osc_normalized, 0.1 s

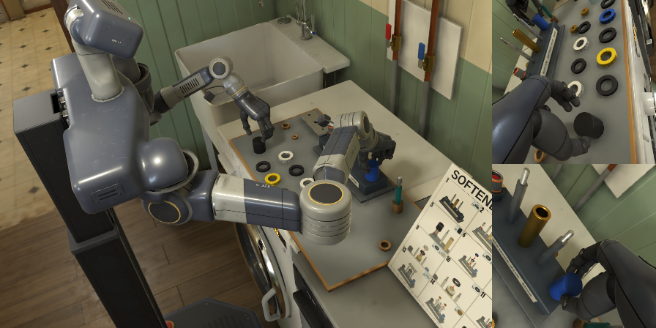R 613 -105 960, 1 0 -100, 91 42 1, 29, tips 15 25 124, 24 69 125, 6 70 125, -10 43 56, -22 42 51. L 414 234 928, 0 0 -100, -50 87 0, 47, tips 15 -16 124, 24 -77 125, 6 -78 125, -10 -40 66, -21 -39 60. Base. Camera 44 -940 1839, 20 74 -64, 92 -37 -15

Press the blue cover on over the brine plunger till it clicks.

[-0.001, 0.000, -0.002, 0.000, 0.000, 0.000, 0.70, 0.000, 0.000, 0.000, 0.000, 0.000, 0.000, 0.000, 0.000, 0.000, 0.000, 0.000, 0.000, 0.000, 0.000, 0.000, 0.000, 0.000, 0.000, 0.000, 0.000, 0.000, 0.02, 0.000, 0.000, 0.000, 0.000, 0.000, 0.000, 0.000, 0.000, 0.000, 0.000, 0.000, 0.000, 0.000, 0.000, 0.000, 0.000, 0.000, 0.000]
